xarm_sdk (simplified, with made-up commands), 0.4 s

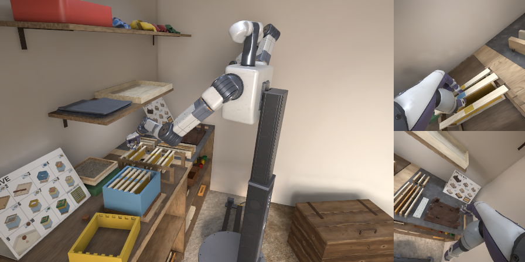R 412 -470 462, 0 0 -100, 100 0 0, 96, tips 15 -12 123, 21 106 124, 4 106 125, -13 107 122, -28 104 102. L 681 180 148, 2 1 -100, -96 -26 -2, 2, tips 15 -35 125, 16 -59 126, 7 -44 65, -9 -41 58, -21 -40 53. Base. Camera -354 1207 835, 46 -81 -36, -86 -51 5
right.set_servo_cartesian([412.0, -469.8, 461.6, 180.0, 0.0, 90.0])
right.set_gripper_position(850)
right.move_thumb(15.0, -12.0, 123.1)
right.move_index(21.1, 105.6, 124.2)
right.move_middle(4.0, 106.3, 125.3)
right.move_ring(-12.5, 106.7, 121.6)
right.move_little(-28.1, 104.4, 102.2)
left.set_servo_cartesian([681.4, 180.0, 148.4, -178.6, 0.1, -74.8])
left.set_gripper_position(17)
left.move_thumb(15.2, -34.7, 124.7)
left.move_index(16.4, -59.0, 126.0)
left.move_middle(6.5, -44.3, 65.3)
left.move_ring(-9.5, -40.9, 58.3)
left.move_little(-21.2, -40.2, 53.0)
base.move(0.0, 0.0, 0.0)

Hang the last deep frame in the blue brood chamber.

right.set_servo_cartesian([411.3, -469.5, 462.2, 180.0, 0.0, 90.0])
left.set_servo_cartesian([666.4, 176.9, 219.5, -170.8, -0.2, -74.8])
left.set_gripper_position(0)
left.move_thumb(16.1, -44.0, 122.2)
left.move_index(17.4, -49.0, 123.0)
left.move_middle(6.5, -44.2, 65.1)
left.move_ring(-10.5, -41.7, 57.5)
left.move_little(-21.3, -41.3, 52.3)
